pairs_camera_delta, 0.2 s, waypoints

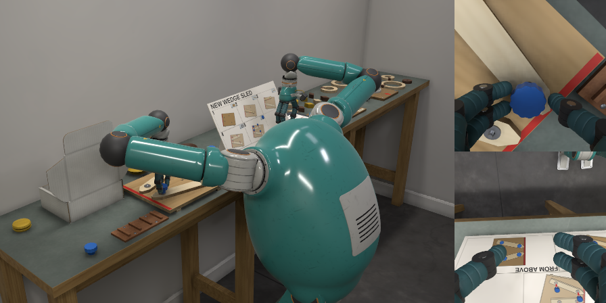R 238 -119 2022, 0 92 40, -65 31 -70, 49, tips 0 -34 146, 12 32 147, -12 32 147. L -222 117 1746, 1 92 39, -10 39 -92, 37, tips 0 27 146, 12 -27 147, -12 -27 147. Base. Camera 865, 0 -92 -40

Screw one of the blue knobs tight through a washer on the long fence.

R: grip=+1 thumb thumb_x=+0 thumb_y=+0 thumb_z=+0 index index_x=+0 index_y=+0 index_z=+0 middle middle_x=+0 middle_y=+0 middle_z=+0 | L: position x=+0 y=+0 z=+0 rotation rx=+0.0 ry=-0.3 rz=-0.1 grip=+1 thumb thumb_x=+0 thumb_y=+1 thumb_z=+0 index index_x=+0 index_y=+0 index_z=+0 middle middle_x=+0 middle_y=+0 middle_z=+0 | base forward=+0 left=+0 turn_left=+0.0
